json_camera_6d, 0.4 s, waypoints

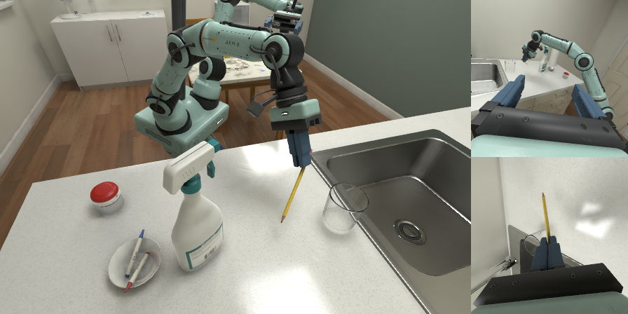R 144 7 511, 23 95 22, -57 -5 82, 6. L 156 -441 816, -36 66 -66, -93 -30 20, 94. Camera 487, 1 -75 -66
{"right": {"position": [0.144, 0.007, 0.511], "rotation": [-0.790, 0.315, -0.527, -0.569, -0.054, 0.820], "gripper": 0.006}, "left": {"position": [0.156, -0.441, 0.816], "rotation": [0.061, -0.684, -0.727, -0.932, -0.300, 0.204], "gripper": 0.094}}

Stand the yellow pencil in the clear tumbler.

{"right": {"position": [0.220, -0.053, 0.482], "rotation": [-0.839, 0.538, -0.087, -0.162, -0.094, 0.982], "gripper": 0.000}, "left": {"position": [0.156, -0.441, 0.816], "rotation": [0.062, -0.684, -0.726, -0.932, -0.300, 0.204], "gripper": 0.094}}
